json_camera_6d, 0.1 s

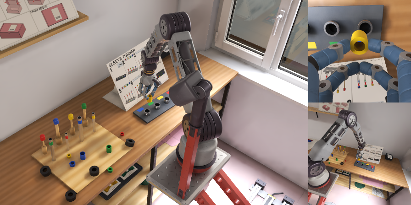R -36 -45 2010, -6 76 65, -70 43 -57, 20, tips 18 -18 146, 18 18 146, -18 5 142, -18 -6 142. Base. Camera 1425, 6 -75 -65
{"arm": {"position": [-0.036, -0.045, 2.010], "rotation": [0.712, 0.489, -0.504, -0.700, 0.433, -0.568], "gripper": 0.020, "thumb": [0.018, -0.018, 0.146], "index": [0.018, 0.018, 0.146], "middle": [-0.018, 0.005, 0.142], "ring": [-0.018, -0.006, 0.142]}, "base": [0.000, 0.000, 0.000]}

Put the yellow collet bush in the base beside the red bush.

{"arm": {"position": [0.000, -0.070, 2.048], "rotation": [0.711, 0.490, -0.504, -0.701, 0.437, -0.564], "gripper": 0.006, "thumb": [0.018, -0.002, 0.139], "index": [0.018, -0.005, 0.136], "middle": [-0.018, -0.004, 0.137], "ring": [-0.018, 0.004, 0.137]}, "base": [0.000, 0.000, 0.000]}
